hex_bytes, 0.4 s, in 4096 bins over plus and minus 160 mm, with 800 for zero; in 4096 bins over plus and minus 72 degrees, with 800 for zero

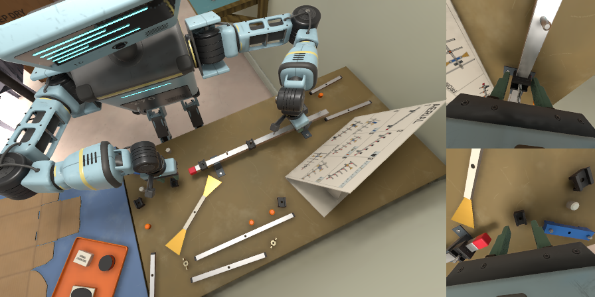R -266 706 209, 0 100 0, -98 0 -18, 43. L 226 703 413, 32 94 13, -40 1 92, 45. Base. Camera 779, -8 91 41, 100 9 0

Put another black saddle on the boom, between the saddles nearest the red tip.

8028059298008008139AE800800800800800800980800800800
